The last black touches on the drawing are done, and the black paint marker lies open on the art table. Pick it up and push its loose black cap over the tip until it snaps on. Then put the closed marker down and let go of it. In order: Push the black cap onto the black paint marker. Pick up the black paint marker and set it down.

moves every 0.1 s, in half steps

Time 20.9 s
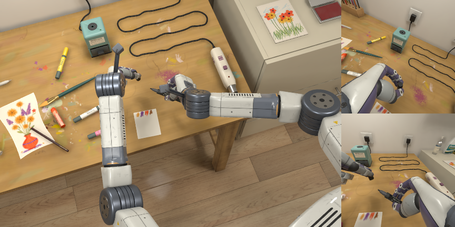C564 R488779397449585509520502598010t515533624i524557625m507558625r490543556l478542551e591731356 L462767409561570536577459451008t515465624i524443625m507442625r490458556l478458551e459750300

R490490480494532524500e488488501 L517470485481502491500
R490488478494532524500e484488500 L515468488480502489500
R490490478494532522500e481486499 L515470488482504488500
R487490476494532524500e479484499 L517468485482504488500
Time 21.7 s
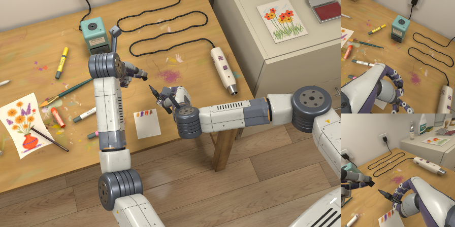C564 R484774390432568529554519582010t515533624i524557625m507558625r490543556l478542551e584726356 L468756404571568518568438461008t515465624i524443625m507442625r490458556l478458551e460740308

R492494488497516511500e482490496 L508484492490502494500
R495496491498512509500e489488499 L507490494493502496500
R496498495e492488500 L503494497
R498498499499504502500
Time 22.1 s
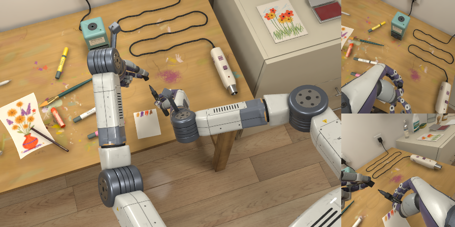C564 R483773388431565533559523578010t515533624i524557625m507558625r490543556l478542551e581724355 L469754402573567515567435463008t515465624i524443625m507442625r490458556l478458551e460737309

Rt504524491m499487494
hold
hold
R502500499l501498502
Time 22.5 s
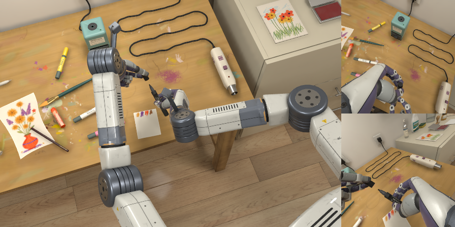C564 R483773388431565533559524577010t515532624i524557625m508558625r490543556l478542551e581724355 L469754402573567515567435463008t515465624i524443625m507442625r490458556l478458551e460737309

hold
hold
Rl501499502
Rl501499502
Rl501498502
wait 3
L503504497498500501500
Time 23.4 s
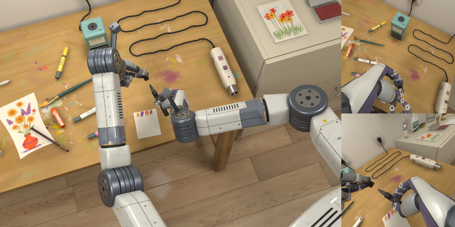C564 R483773388431565533559524577010t515532624i524557625m508558625r490543556l479538554e581724355 L469754402573567515567435463008t515465624i524443625m507442625r490458556l478458551e460737309

L506506492498502501500
L508508492496504501500
L506508492
L506508492498502501500
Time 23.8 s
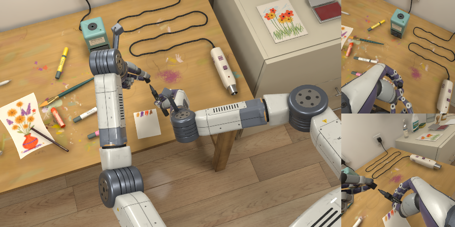C564 R483773388431565533559524577010t515532624i524557625m508558625r490543556l479538554e581724355 L471755401573568512566435463008t515465624i524443625m507442625r490458556l478458551e461738309

L506510490
L506512490
L506514492
L508514492
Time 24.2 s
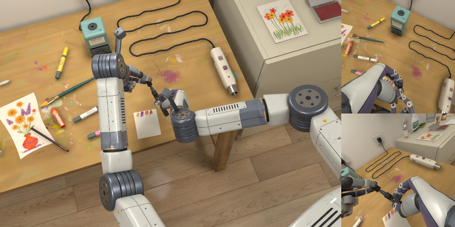C564 R483773388431565533559524577010t515532624i524557625m508558625r490543556l479538554e581724355 L472758399573568512566435463008t515465624i524443625m507442625r490458556l478458551e460741307

L508514490
L508514490
L506512490
L508512490
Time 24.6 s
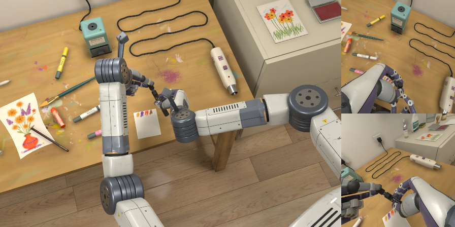C564 R483773388431565533559524577010t515532624i524557625m508558625r490543556l479538554e581724355 L473760397573568512566435463008t515465624i524443625m507442625r490458556l478458551e461744306

L508512490
L505508495
hold
hold
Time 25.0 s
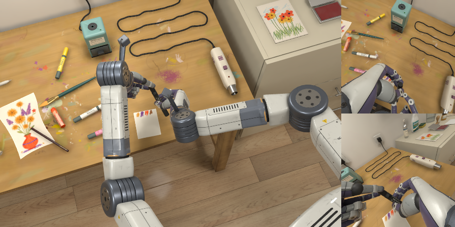C564 R483773388431565533559524577010t515532624i524557625m508558625r490543556l479538554e581724355 L474761396573568512566435463008t515465624i524443625m507442625r490458556l478458551e460746304

hold
L503506497
L505508495
L506512492
L508512492
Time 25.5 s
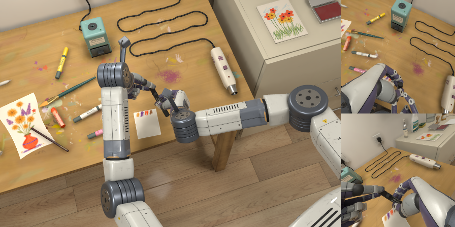C564 R483773388431565533559524577010t514532624i524557625m508558625r490543556l479538554e581724355 L474762396573568512566435463008t515465624i524443625m507442625r490458556l478458551e460747304

L510514491
L510516491
R497494503 L508516492t502478492r500499500
L508514492
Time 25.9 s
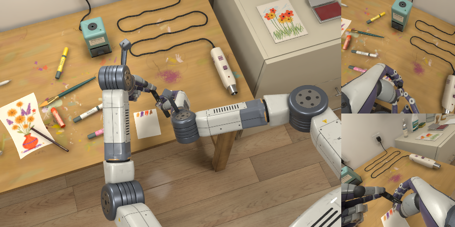C564 R483774388432565533559524577010t513533624i524557625m508558625r490543556l479538554e581724355 L475763395573568513567436463008t516465624i524443625m507442625r490457556l478458551e460748303

L509512494
hold
hold
L504504501
L502498506
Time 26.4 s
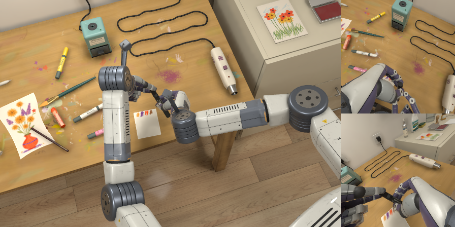C564 R483774388432565533559524577009t512533624i524557625m508558625r490543556l479538554e581724355 L475763394573568513567435463008t516466624i524443625m507442624r490457556l478458551e460748302

L499492511
L497490511
L496490509
L497490505
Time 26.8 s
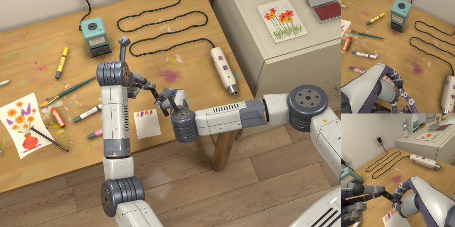C564 R483773388431564533559524577010t514532624i524557625m508558625r490543556l479538554e581724355 L474762396573568511566435463008t515466624i523443625m507442624r490457556l478458551e461746304

L497494503
hold
hold
hold
Lt501488496i499506498m499506498
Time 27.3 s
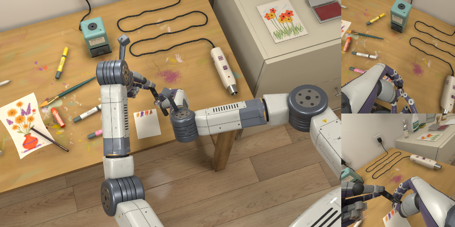C564 R483773388431564533559524577010t515532624i524557625m508558625r490543556l479538554e581723355 L474761396573568511566435463008t515466624i523443625m507442625r490457556l478458551e461745305

Lt501500500i500501500m500501500
Lt500502500i500498500m500498500
Lt500504500i500496500m501496500
Lt500509500i501488500m500490500r500501502l500501501
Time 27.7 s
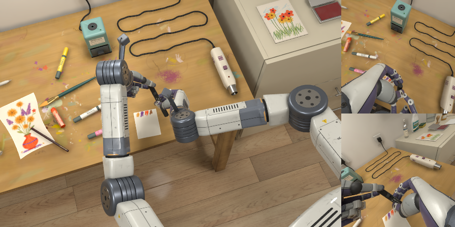C564 R483773388431565533559524577010t515532624i524557625m508557625r490543556l479538554e581724355 L474761397573568512566435463016t514470624i524440626m507438625r490457556l478458551e461745305

Lt501509500i500489500m500490500r500500504l501503503
Lt501505500i500493500m499494500r500501504l500501504
Lr500503504l501501503
Lt500499500r500502504l500499504
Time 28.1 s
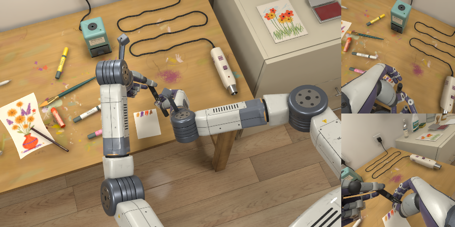C564 R483773388431565533559524577010t514532624i524557625m508557625r490543556l479538554e581724355 L474761397573568512566435463031t515476624i524431626m506431625r490460561l478460555e461745305

Lr500501505l501501504
R505504496500498500500 L496494501l501501504
R513512488499498498500 L487484506
R518518491500494492500 L475470507502502501500r500500501l500500501
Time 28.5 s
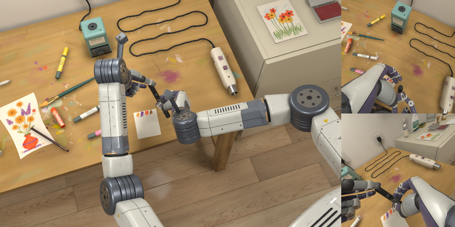C564 R484774387431565532559523578010t514532624i524557625m508557625r490543556l479538554e582724356 L472759397573568512566435463030t515476624i524431626m506431625r490460566l479461559e460744305

R516518504498490484500 L462460506504504501500
R514516521498484476500 L456462499511510501500
R512516530496482470500 L458472491517516502500
R512516536495480468500 L466488482521520502500
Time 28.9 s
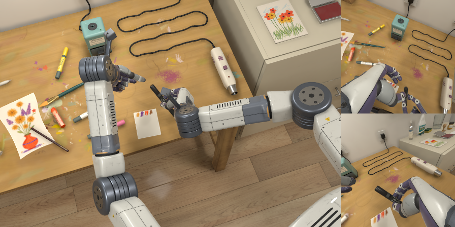C564 R487778390440576524554515583010t514532624i524557625m508557625r490543556l479538554e583722356 L464753397573567512564439453030t515476624i524431626m506431625r490460566l478461559e457740305

R512516536495478468500 L469496477524522504500
R511516534495478468500 L475502476526522503500
R511518534495480468500 L477502475526522503500
R509518535495480468500 L477504475525522501500
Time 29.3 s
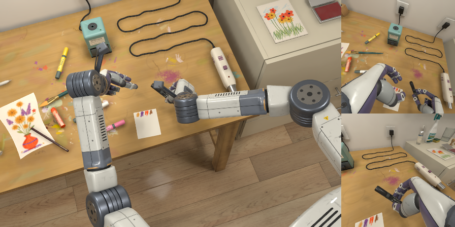C564 R490782397455588514544508590010t514532624i524557625m508557625r490543556l479538554e581719356 L460753392573567512557450434030t515476624i524431626m506431625r490460566l478461559e452746298

R509516535495478468500 L475502476525522501500
R511516534495478468500 L475504476525522501500
R509518533495480468500e475512486 L477502477523520502500
R509520533497480468500e474522482 L477502477523520502500
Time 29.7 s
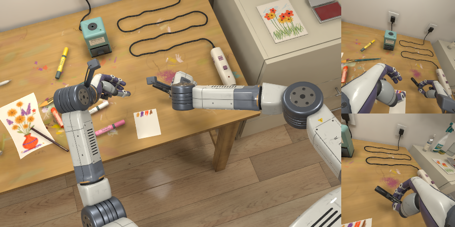C564 R493786403474596506532503595010t514532624i524557625m508557625r490543556l479538554e577718355 L455753388574566512547463420030t515476624i524431626m506431625r490460566l478461559e449750291

R509522533497480468500e467528478 L475502476525522501500
R508522529498480469500e463522477 L475504476523522502500
R505528517496482472500 L480502479521520502500
R500526508498484476500 L483502482519516503500
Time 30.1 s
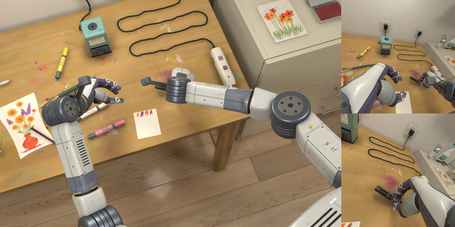C564 R495791408493600501519500598010t514532624i524557625m508557625r490543556l479538554e569723350 L451754383574566512535477409030t515476624i524431626m506431625r490460566l479461559e447753285

R499524504497488482500 L486502485515512502500
R499518502499492488500 L489502489511508501500
R500512500500494492500 L494500493506506500500
R498506501500496494500 L497500497504504499500
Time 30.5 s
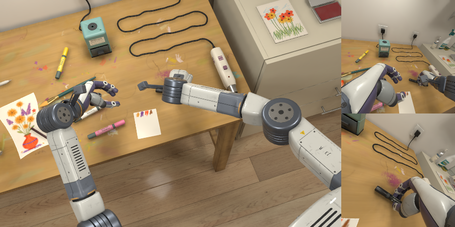C564 R495794408501600500513500599010t514532624i524557625m508557625r490543556l479538554e564724347 L449754381575565512530484406030t515476624i524431626m506431625r490460566l478461559e446754283

R500504500
hold
L500500500500500500500
R500502500 L500502500
hold
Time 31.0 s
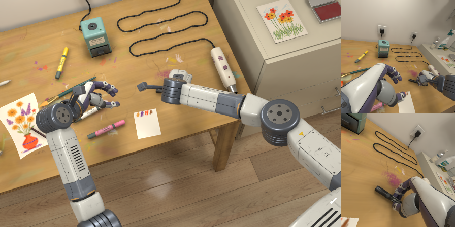C564 R495794408502600500513500599010t514532624i524557625m508557625r490543556l479538554e563724346 L449754381575565512529484406030t515476624i524431626m506431625r490460566l478461559e446754282

hold
Rt503519494i498491497m499491496
Rt501506499i499497499m499497499
Rt500499500i500501500m500501500
Rt500497500i500503500m500503500
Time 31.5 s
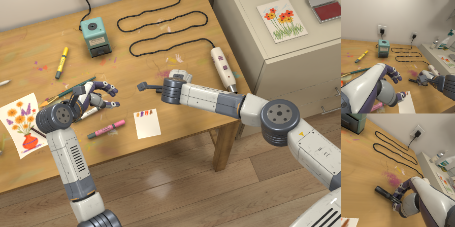C564 R495794408502600500513500599013t514531624i524559625m508559626r490543556l479538554e563724346 L448754381575565512530484406030t515476624i524431626m506431625r490460566l478461559e446755282

Rt500495500i500505500m500505500
Rt501492500i500510500m500510500r500499502l500501503
Rt501492500i500510500m499508500r500498506
Rt501493500i500509500m499504500r500499505l500500502
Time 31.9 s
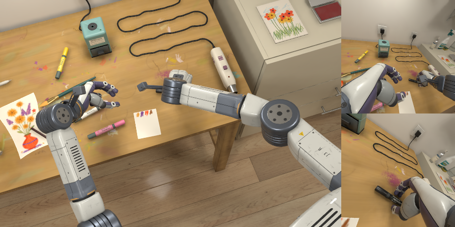C564 R495794408502600500513500599029t515524624i524568625m507568625r490541560l479538557e563725346 L448754381575565512530484406030t515476624i524431626m506431625r490460566l479461559e446755282

R500500500t501495500i500506500l500500502
R500490500r500500502
R500476500t500503500i500501500m499499500r500499504l500501502
R504454499504500505500t500513498i499494499m499495498r500499502l500501500
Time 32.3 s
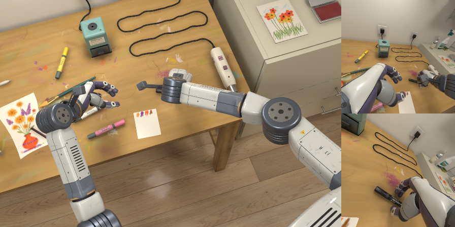C564 R495791408502600500513500599032t516523624i524572625m506567625r490540564l479539559e564724347 L448754381575565512530484406030t515476624i524431626m506431625r490460566l478461559e446755282

R509442495509500510500t501521496i499490499m499492497r500500499l501501498e554474539
R518442491515500517500t500501500i500500501m500501500r500500501l500500501e581478546
R521450486519500524500t499493502i501501501m500505502e591484544
R526458482522500527500l500500502e594488539 L500500500
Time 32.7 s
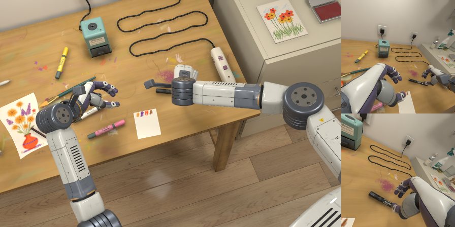C564 R498781406489599511514491599024t515528624i524568626m506567625r490540565l478539559e577719355 L448754381575565512529484406030t515476624i524431626m506431625r490460566l478461559e446754282

R524464483522500529500
R524464481522500529500r500500501
R524466481522498529500
R524466483522498529500
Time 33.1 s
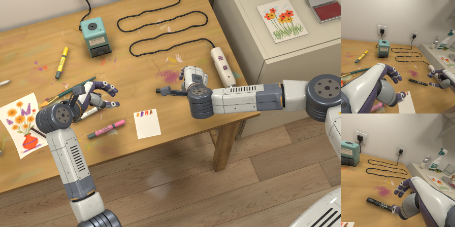C564 R502773403471592526516478596027t515526624i524568625m506568626r490540566l479539560e592718360 L448754381575565512529484406030t515476624i524431626m506431625r490460566l478461559e446754282

R526466482522500529500e559494511
R524466483522500529500e548478510
R522468484522500529500e532452510
R517474485516500522500e510440508
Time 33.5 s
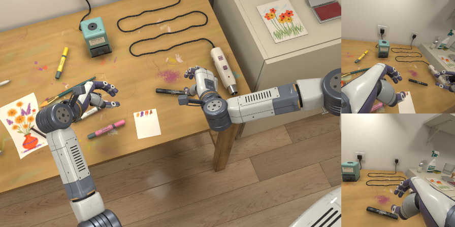C564 R506766400454579539522467592027t515526624i524568625m506568626r490540566l479539560e601714362 L448754381575565512529484406030t515476624i524431626m506431625r490460566l479461559e446754282

R514482490512500515500e499438504
Re494458502
hold
hold
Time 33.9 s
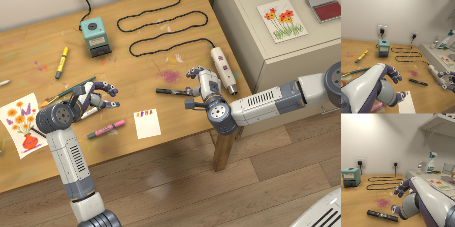C564 R507765400450576542523465591027t515526624i524568625m506568626r490540566l479539560e601706362 L448754381575565512529484406030t515476624i524431626m506431625r490460566l478461559e446755282

hold
hold
R500500500501500502500
R500500500
hold
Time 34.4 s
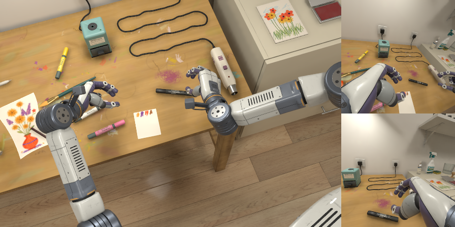C564 R507765400449575542523465591027t515526624i524568625m506568626r490540566l479539560e601706362 L448754381575565512530484406030t515476624i524431626m506431625r490460566l478461559e446754282

hold
hold
hold
hold
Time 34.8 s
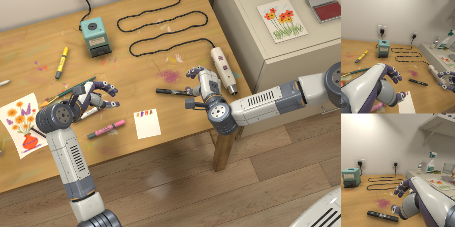C564 R507765400449575542523465591027t515526624i524568625m506568626r490540566l479539560e601706362 L448754381575565512530484406030t515476624i524431626m506431625r490460566l479461559e446754282

hold
hold
hold
hold
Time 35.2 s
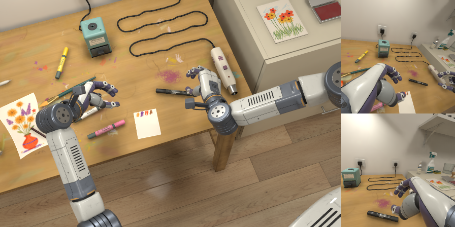C564 R507765400449575542523465591027t515526624i524568625m506568626r490540566l479539560e601706362 L448754381575565512530484406030t515476624i524431626m506431625r490460566l478461559e446754282

done
